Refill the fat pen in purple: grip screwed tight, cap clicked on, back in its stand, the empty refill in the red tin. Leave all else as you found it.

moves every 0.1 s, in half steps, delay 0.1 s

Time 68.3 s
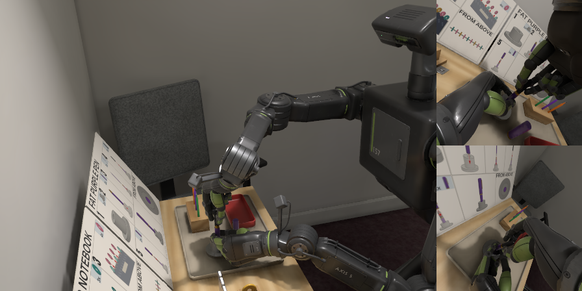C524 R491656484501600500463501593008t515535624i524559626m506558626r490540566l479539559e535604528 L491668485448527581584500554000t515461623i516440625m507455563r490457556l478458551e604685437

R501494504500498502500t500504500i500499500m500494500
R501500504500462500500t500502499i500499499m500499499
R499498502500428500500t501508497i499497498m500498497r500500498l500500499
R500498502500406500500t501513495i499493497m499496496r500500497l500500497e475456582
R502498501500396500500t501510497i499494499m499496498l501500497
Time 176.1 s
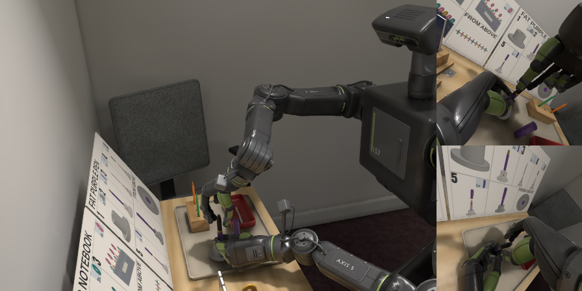C524 R492652480500600500417500556026t515526625i523567625m507567625r490540565l479539558e530598541 L493669481448528581584500554000t515460623i516439624m507455563r490457556l478458551e593657402

R503458505500466500500l500500501
R506466509498464500500l500500501
R511480518498464500500
R515494527500464500500
R518502533500464500500
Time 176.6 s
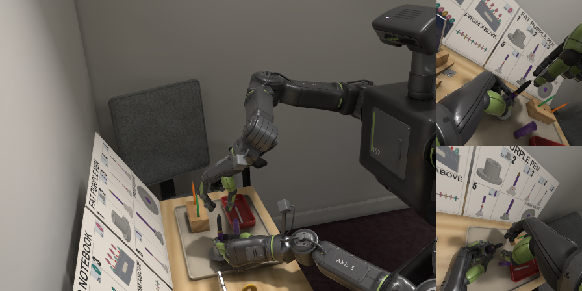C524 R494645483500600500403500526026t515526625i524567625m507567625r490540566l479539559e528593554 L493669481448528581584500554000t515460623i516439624m507455563r490457556l478458551e593657402

R519506535500464500500
R521506534500464500500
R521506534500464498500
R521506534500466498500
R518508531500466500500
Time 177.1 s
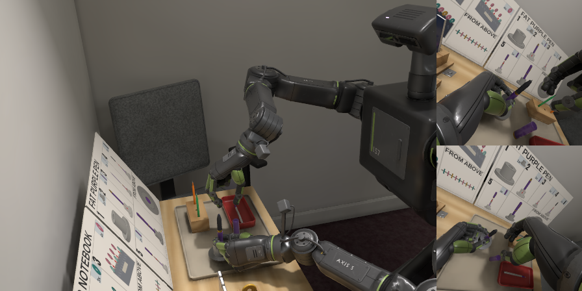C524 R499647492500600500400500492026t515526625i524567625m507567625r490540566l479539559e528594572 L493669481448528581584500554000t515460623i516439624m507455563r490457556l478458551e593657402

R517510527500466500500
R514514525500468500500
R511526520500478500500
R510542514 Lt507463478
R506542509
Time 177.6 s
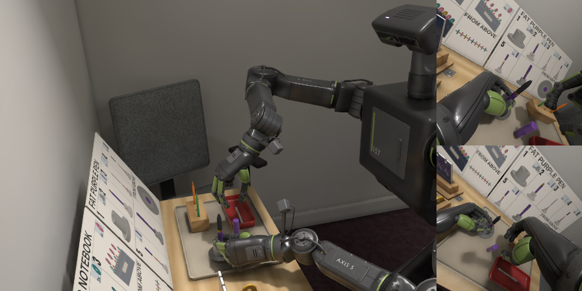C524 R502654498500600500405500469026t515526625i524567625m507567625r490540566l479539559e529599583 L493669481448528581584500554000t515460623i516439624m507455563r490457556l478458551e593657402

R503530503
R502516501
R502506500
hold
hold
